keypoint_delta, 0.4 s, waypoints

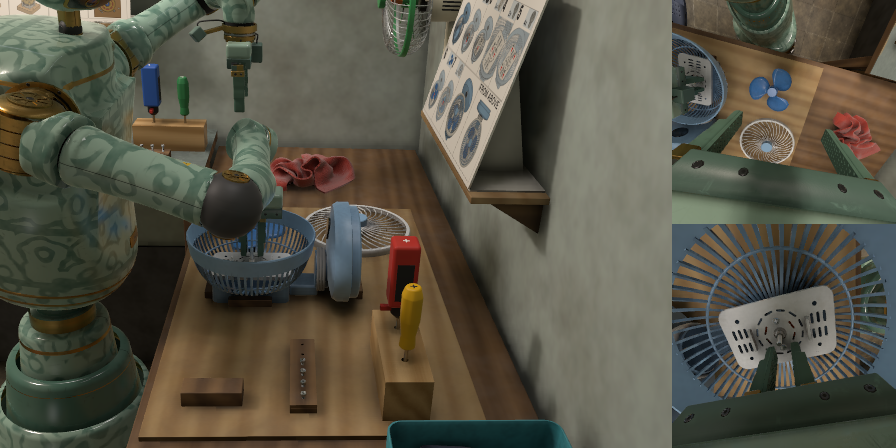R -135 611 1169, -1 100 0, -100 -1 -5, 20. L -182 391 1421, 0 100 0, -6 0 100, 110. Base. Camera 700, 2 43 90, 100 -4 0

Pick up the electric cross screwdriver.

R509344492499499500499499500 L500500500 B500500500
